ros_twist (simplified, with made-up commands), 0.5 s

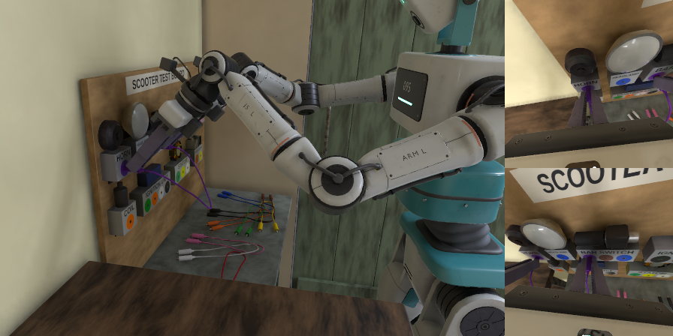R 702 -8 1070, 70 16 -70, -9 -95 -31, 12. L 715 157 1069, 66 -1 -75, -10 -99 -8, 12. Base. Camera 432 872 1320, 6 -94 -33, -100 -7 3

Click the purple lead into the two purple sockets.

right_twist: {linear: {x: -0.011, y: 0.002, z: 0.003}, angular: {x: 0.00, y: 0.00, z: 0.00}}
right_gripper: {position: 0.026}
left_twist: {linear: {x: -0.010, y: 0.001, z: 0.003}, angular: {x: 0.00, y: 0.00, z: 0.00}}
left_gripper: {position: 0.026}
cmd_vel: {linear: {x: -0.001, y: 0.000}, angular: {z: 0.000}}
